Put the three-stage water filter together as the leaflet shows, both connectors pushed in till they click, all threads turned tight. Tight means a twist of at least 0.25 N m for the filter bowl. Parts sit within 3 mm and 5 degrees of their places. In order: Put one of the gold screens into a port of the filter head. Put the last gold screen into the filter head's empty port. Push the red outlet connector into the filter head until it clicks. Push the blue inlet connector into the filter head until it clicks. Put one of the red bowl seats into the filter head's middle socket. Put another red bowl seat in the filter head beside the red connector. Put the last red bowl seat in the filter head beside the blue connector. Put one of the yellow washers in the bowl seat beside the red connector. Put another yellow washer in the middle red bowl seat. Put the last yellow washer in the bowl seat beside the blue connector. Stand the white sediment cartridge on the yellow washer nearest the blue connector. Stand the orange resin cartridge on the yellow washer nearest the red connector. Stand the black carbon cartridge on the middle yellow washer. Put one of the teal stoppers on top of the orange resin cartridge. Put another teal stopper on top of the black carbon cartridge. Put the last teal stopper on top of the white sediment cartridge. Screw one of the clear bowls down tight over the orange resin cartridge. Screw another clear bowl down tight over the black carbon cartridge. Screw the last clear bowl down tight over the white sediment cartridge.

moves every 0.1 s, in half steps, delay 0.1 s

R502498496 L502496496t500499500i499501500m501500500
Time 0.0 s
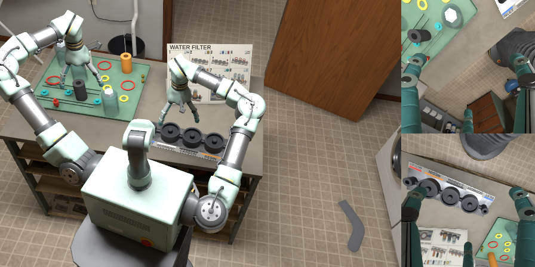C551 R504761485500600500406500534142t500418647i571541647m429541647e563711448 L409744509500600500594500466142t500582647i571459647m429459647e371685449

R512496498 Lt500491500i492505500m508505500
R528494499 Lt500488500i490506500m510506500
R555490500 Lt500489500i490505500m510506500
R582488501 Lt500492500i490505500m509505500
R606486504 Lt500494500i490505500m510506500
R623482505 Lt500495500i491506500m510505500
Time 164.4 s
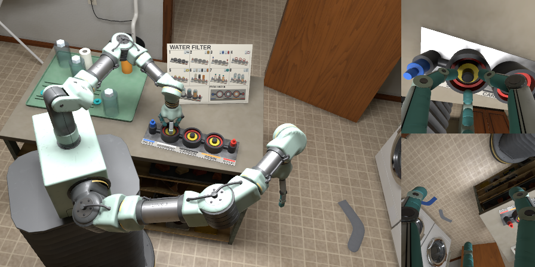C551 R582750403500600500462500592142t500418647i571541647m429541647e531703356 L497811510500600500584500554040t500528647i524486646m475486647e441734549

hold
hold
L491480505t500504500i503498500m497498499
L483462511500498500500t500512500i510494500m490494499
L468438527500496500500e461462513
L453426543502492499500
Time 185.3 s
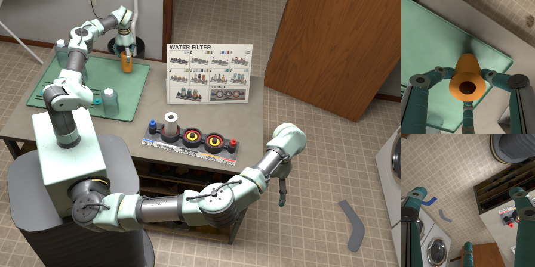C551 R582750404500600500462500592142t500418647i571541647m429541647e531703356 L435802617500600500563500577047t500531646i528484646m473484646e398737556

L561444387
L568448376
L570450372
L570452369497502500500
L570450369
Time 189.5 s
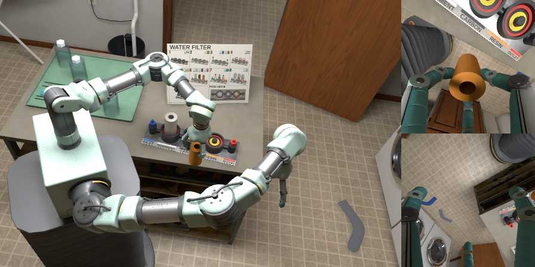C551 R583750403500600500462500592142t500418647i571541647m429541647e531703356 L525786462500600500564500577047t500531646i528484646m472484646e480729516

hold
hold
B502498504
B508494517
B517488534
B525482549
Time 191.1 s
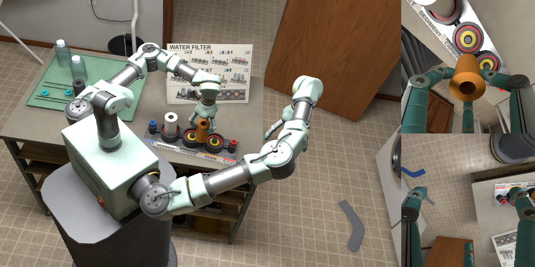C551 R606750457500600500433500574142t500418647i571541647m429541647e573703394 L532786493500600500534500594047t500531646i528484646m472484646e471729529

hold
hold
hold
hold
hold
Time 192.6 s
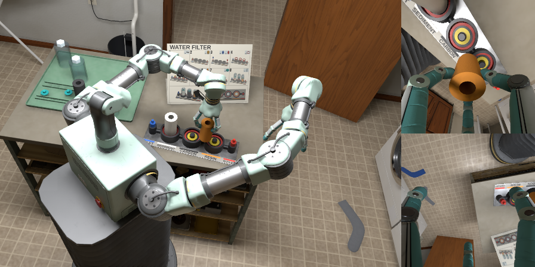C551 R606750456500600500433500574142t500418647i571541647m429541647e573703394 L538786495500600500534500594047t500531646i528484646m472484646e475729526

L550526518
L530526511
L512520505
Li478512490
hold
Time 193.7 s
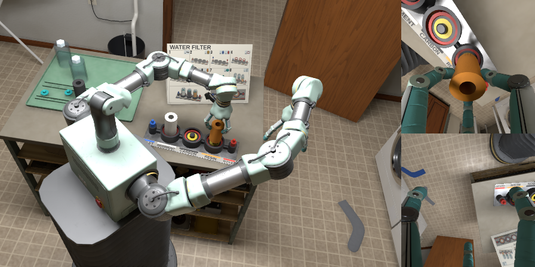C551 R606750456500600500433500574142t500418647i571541647m429541647e573703394 L549793498500600500533500594047t500531646i528484646m472484646e481733521

L496516501
L497518500
L496516501
L497514500
L497510500499500498500
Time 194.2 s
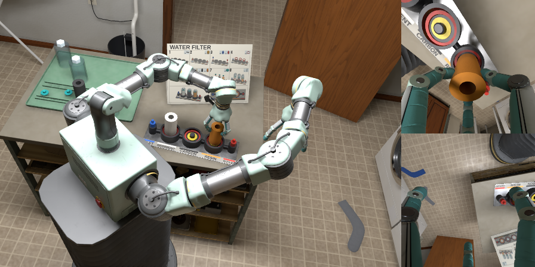C551 R606750456500600500433500574142t500418647i571541647m429541647e573703394 L549797498500600500533500594047t500531646i528484646m472484646e481735521

L496506498
hold
hold
hold
hold
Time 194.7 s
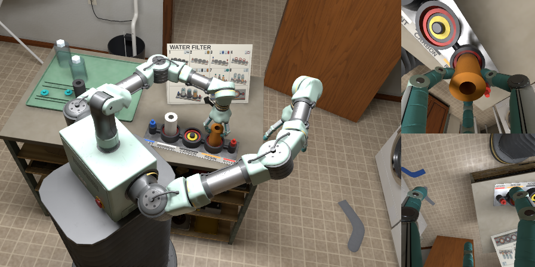C551 R606750456500600500433500574142t500418647i571541647m429541647e573703394 L549798498501600500533500594049t500531646i529483647m472484647e481737521

L497500500t500488496i483509494m515508495
Lt500496499i494503499m505503499
Lt500501500i501500500m499500500
Lt500502500i502499500m498499500
Lt500503500i502499500m498498500
Lt500504500i503498500m497498500
Lt500510500i508495500m492495500
L496496501500500500500i507496500
hold
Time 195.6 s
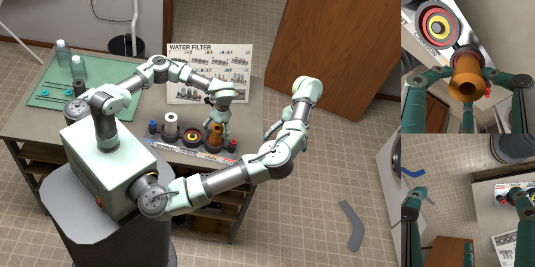C551 R606750456500600500433500574142t500418647i571541647m429541647e573703394 L549799498500600500533500594060t500538646i533481647m467481647e481737521

hold
L497494500
L497478500
L493460501
L478436505
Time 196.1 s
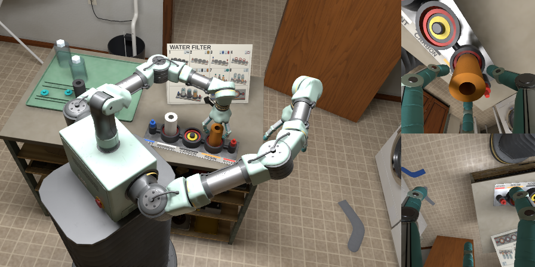C551 R606750456500600500433500574142t500418647i571541647m429541647e573703394 L549798498500600500533500594071t500543646i538478647m462478647e481736521

L458426515
L422432529
L393452541
L370470551
L362484554
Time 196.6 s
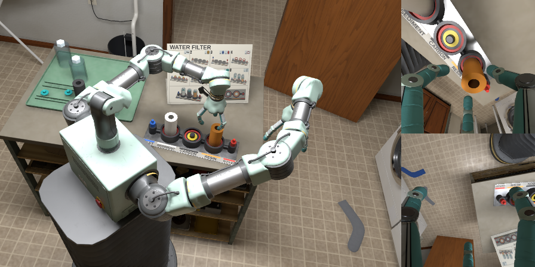C551 R606750456500600500433500574142t500418647i571541647m429541647e573703394 L540786502501600500533500594071t500543646i538478647m462478647e473729527

L358490555
L360494554
L360494554
L360494554
L360494554
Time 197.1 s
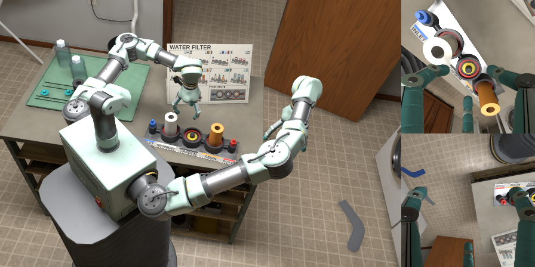C551 R606750456500600500433500574142t500418647i571541647m429541647e573703394 L513784513501600500533500594071t500543646i538478647m462478647e447728541

L360494554
L358494553
L358494553
L358494553
L360494554
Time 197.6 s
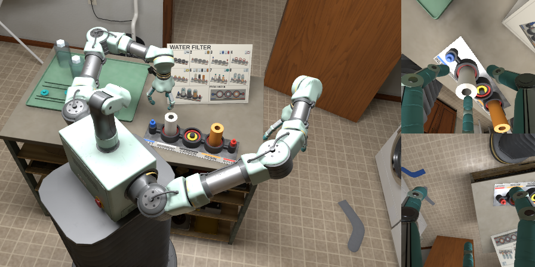C551 R606750456500600500433500574142t500418647i571541647m429541647e573703394 L485784524501600500533500594071t500543646i538478647m462478647e417728546

L361494553
L361494553
L361494553
L361494553
L361494553
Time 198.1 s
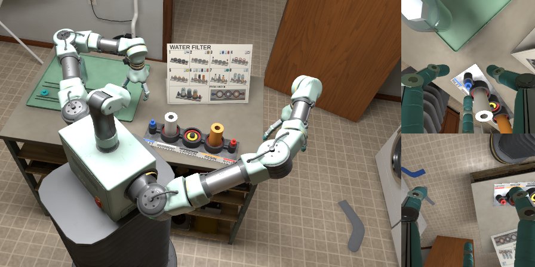C551 R605750457500600500433500574142t500418647i571541647m429541647e573703394 L455783536501600500533500594071t500543646i538478647m462478647e381731538

L361496553
L361498553
L363498552
L363498552
L363498552
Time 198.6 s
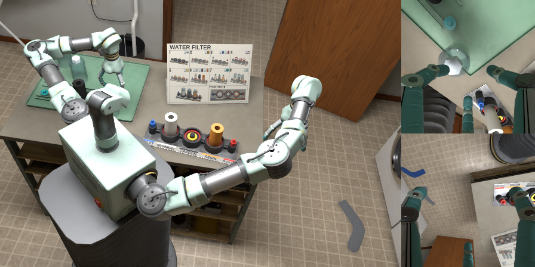C551 R605750457500600500433500574142t500418647i571541647m429541647e573703394 L430783546501600500533500594071t500543646i538478647m462478647e363737528

L363506552
L363514552e444528440
L366532549
L371546547
L388554541
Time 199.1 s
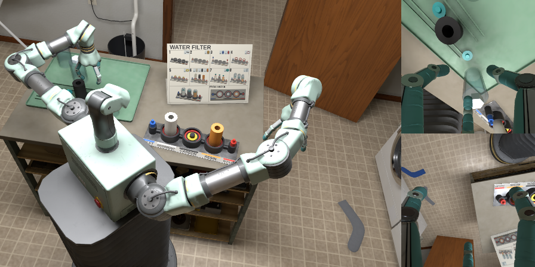C551 R605750457500600500433500574142t500418647i571541647m429541647e573704395 L403785557501600499533500594071t500543646i538478647m462478647e349743514

L404554535
L431550524
L456542514
L478528505
hold
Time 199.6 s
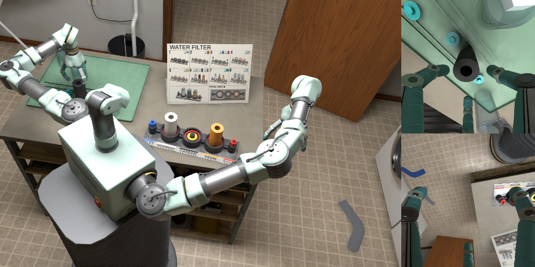C551 R605750457500600500433500574142t500418647i571541647m429541647e573704395 L385796564500600499533500594071t500543646i538478647m462478647e343745507

hold
hold
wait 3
L502496496
L503496495
hold
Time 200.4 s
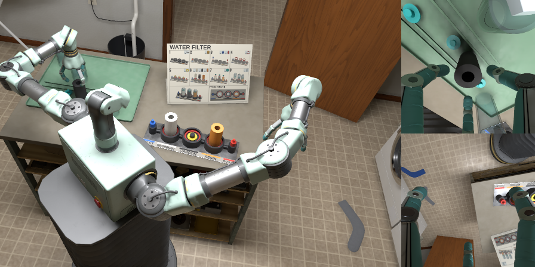C551 R605750457500600500433500574142t500418647i571541647m429541647e573704395 L384798564500600500533500594071t500543646i538478647m462478647e343745507

hold
hold
L500496497
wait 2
L500514497
L500532497e504512505
L502548496e503520500
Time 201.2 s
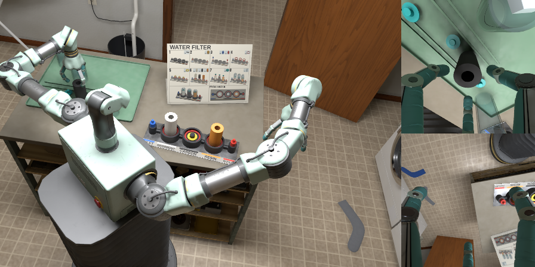C551 R605750457500600500433500574142t500418647i571541647m429541647e573704395 L385799564500600500534500594071t500543646i538478647m462478647e343746507

L502552496
L500536497
L500520497
L500506497
hold
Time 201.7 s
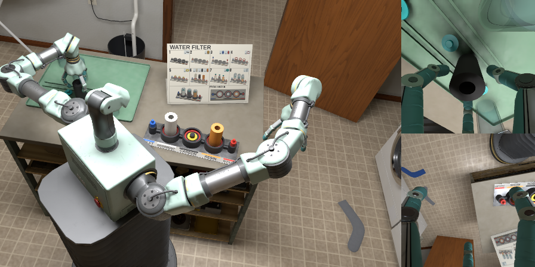C551 R605750457500600500433500574142t500418647i571541647m429541647e573703395 L385807564500600500533500594071t500543646i538478647m462478647e343748507

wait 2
Lt500496500i496503500m504503500
hold
Lt500496500i496502500m504503500
Lt500496500i496502500m505502500
Lt500496500i496502500m505502500
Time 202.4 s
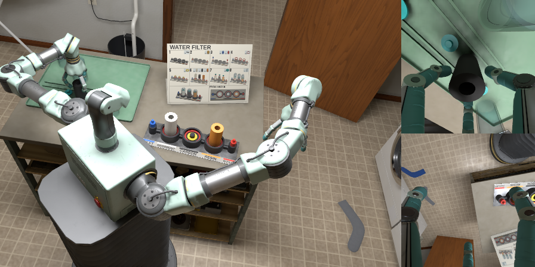C551 R605750457500600500433500574142t500418647i571541647m429541647e573703395 L385807564500600500533500594063t500540646i534480647m466480647e343749506

Lt500496500i496502500m505503500
Lt500496500i496502500m505503500
Lt500496500i496502500m505503500
Lt500496501i496503500m501500500
Lt500496501i500500499
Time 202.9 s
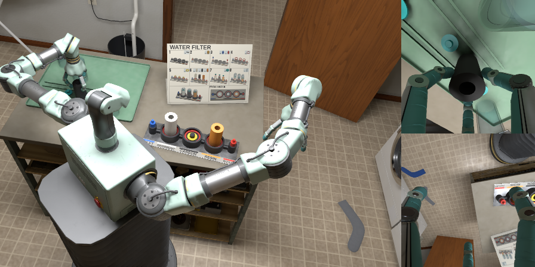C551 R605750457500600500433500574142t500418647i571541647m429541647e573703395 L385807564500600500533500594050t500533647i530483647m472484647e343749506

Lt500497499i495503498m506504498
Lt500491496i486507495m515509494
Lt500486494i479512492m522513491
Lt500485494i478512491m522512490
L500494497
L500492497
L500480497
L502464496
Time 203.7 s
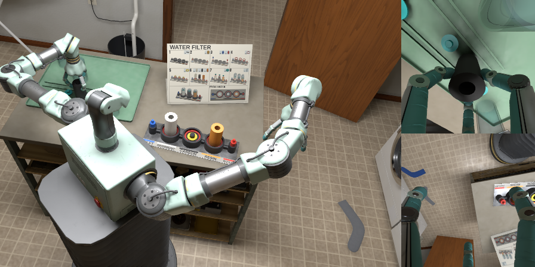C551 R605750457500600500433500574142t500418647i571541647m429541647e573703395 L385807564500600500533500594047t500531646i529484646m473485646e343748506

L512442492
L527422485
L546404477500502500500
L563392470e524478535
L577384463m522510491
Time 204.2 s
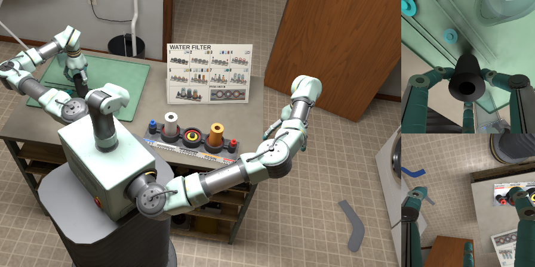C551 R605750457500600500433500574142t500418647i571541647m429541647e573703395 L391792561500600500534500594047t500531646i529484646m473485646e344744509

L583382461500502500500
L584382460500504500500
L586384459
L596400455
L609426449498504501500
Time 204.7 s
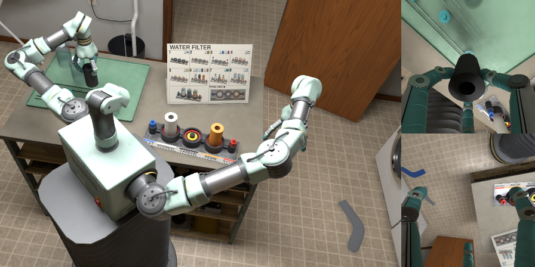C551 R605750457500600500433500574142t500418647i571541647m429541647e573703395 L405772555500600501535499594047t500531646i529484646m473485646e350740516

L621454444
L630476439500504500500
L633488437500504500500
L633494437499504498500
L633496437499504498500
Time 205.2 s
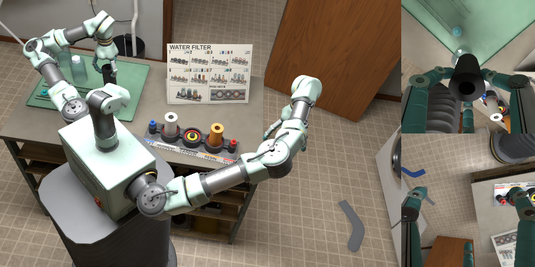C551 R605750457500600500433500574142t500418647i571541647m429541647e573703395 L433765544499600501538500592047t500531646i529484646m473485646e369733532

L634498438499504498500
L635500437
L635500437499504498500
L634500435
L633500437500504500500
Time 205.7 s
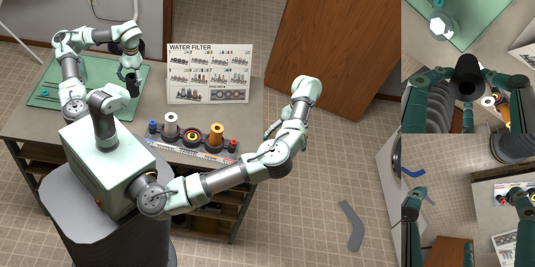C551 R605750457500600500433500574142t500418647i571541647m429541647e573703394 L459765532500600500540500592047t500531646i529484646m473485646e395731543

L633502437500504500500
L634502438500504500500
L634502438500504497500
L634500438500504497500
L634502438500504497500i478511491m522509491
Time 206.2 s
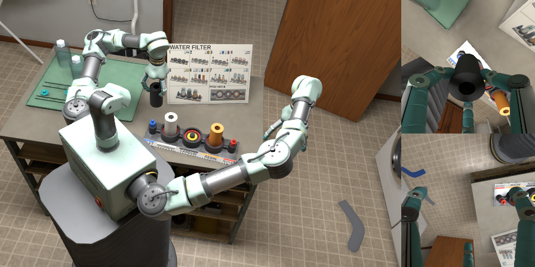C551 R606750457500600500433500574142t500418647i571541647m429541647e573703394 L486766521500600500543500590047t500531646i529484646m473485646e425731546

L633502437500504500500
L631508438500504500500
L630516439502504499500
L616542445
L593576455
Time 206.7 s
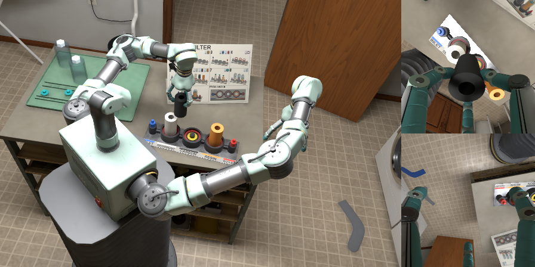C551 R606750456500600500433500574142t500418647i571541647m429541647e573703394 L510768510499600500545500589047t500530646i529484646m474484646e448730541

L568598468499502498500
L544606478499502498500
L528592487
L515572490
L506548495
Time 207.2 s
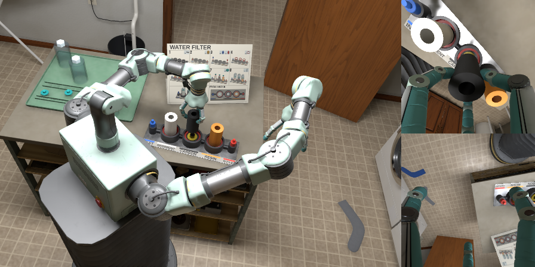C551 R606750456500600500433500574142t500418647i571541647m429541647e573703394 L523787505499600500546501589047t500530646i529484646m474484646e461742536

hold
L499510498
hold
Li477510491
hold
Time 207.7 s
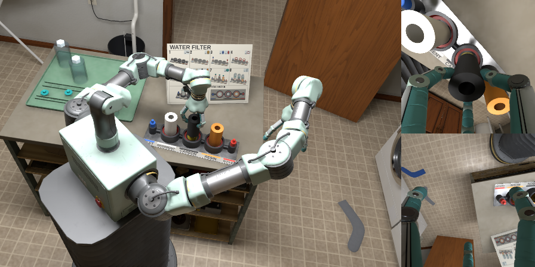C551 R606750456500600500433500574142t500418647i571541647m429541647e573703394 L523792504500600500546500589047t500530646i529484646m474484646e461746535

hold
hold
hold
L494496500
hold
hold
L496498501
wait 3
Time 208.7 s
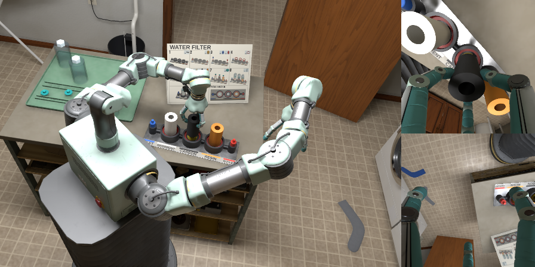C551 R606750456500600500433500574142t500418647i571541647m429541647e573703394 L523792505500600500546500589047t500530646i529483646m474484646e461746535

L499504498
L499512498498500501500
L499516498
L499516498
L499516498
L497516497
